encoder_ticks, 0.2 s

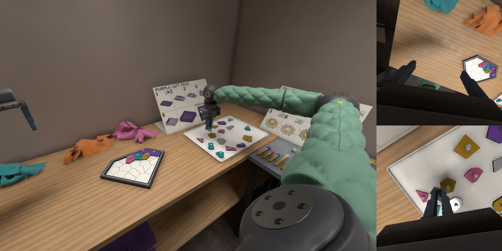R joints 46 93 -51 99 -89 85 30, 594 -771 74, 0 0 -100, -40 -92 0, 11. L joints 105 25 -89 92 -77 96 -112, 788 -9 295, 0 0 -100, 0 -100 0, 110. Torso joints 546. Base. Camera 122 -73 552, 59 -64 -49, -74 -68 0
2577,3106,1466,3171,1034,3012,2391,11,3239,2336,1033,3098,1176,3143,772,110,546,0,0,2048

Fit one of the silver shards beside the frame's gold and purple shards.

2582,3071,1485,3223,1015,3042,2325,0,3239,2336,1033,3098,1176,3143,772,110,546,0,0,2048
